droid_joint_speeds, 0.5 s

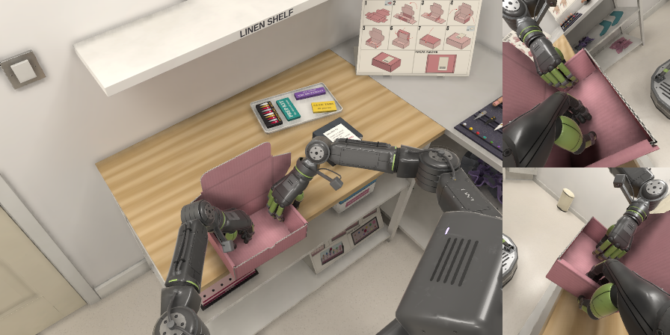R joints 74 32 -81 70 109 -62 -59, 543 -98 805, 1 2 -100, 5 100 2, 22, tips 16 34 122, 21 71 125, 4 72 125, -13 71 122, -27 68 109. L joints 75 24 -82 63 105 -66 -57, 552 67 799, -1 6 -100, -1 100 6, 23, tips 15 -28 124, 21 -64 126, 4 -67 126, -12 -67 122, -27 -69 109. Torso joints 342. Base. Camera 3 340 1846, 55 -33 -77, -57 -82 -6

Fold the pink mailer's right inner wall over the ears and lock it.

[0.02, 0.00, -0.02, 0.00, -0.02, -0.03, 0.02, 0.92, 0.001, 0.012, -0.005, -0.001, -0.009, -0.003, 0.000, -0.003, 0.000, 0.000, -0.002, -0.002, 0.000, 0.000, 0.000, 0.00, 0.00, 0.00, 0.00, 0.00, 0.00, 0.00, 0.72, 0.000, 0.000, 0.000, 0.000, -0.004, 0.000, 0.000, 0.000, 0.000, 0.000, 0.000, 0.000, 0.000, 0.000, 0.000, 0.000, 0.000, 0.000, 0.000]
